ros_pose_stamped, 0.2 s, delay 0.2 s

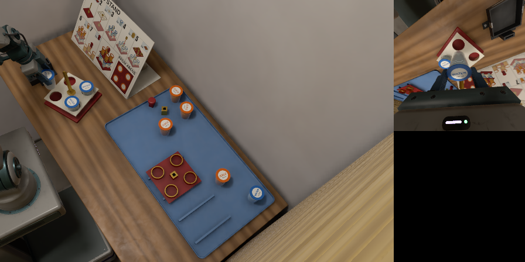R 318 342 192, 33 -10 -94, 28 96 -1, 56. Base. Camera 262 -564 1330, 33 34 -88, 84 -52 12
pose: {position: {x: 0.3182, y: 0.3422, z: 0.1923}, orientation: {x: 0.138, y: 0.975, z: -0.028, w: 0.171}}
gripper: {position: 0.0557}
base: {forward: 0.0000, left: 0.0000, turn_left: 0.000}

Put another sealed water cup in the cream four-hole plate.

pose: {position: {x: 0.3179, y: 0.3427, z: 0.1388}, orientation: {x: 0.137, y: 0.975, z: -0.025, w: 0.171}}
gripper: {position: 0.0459}
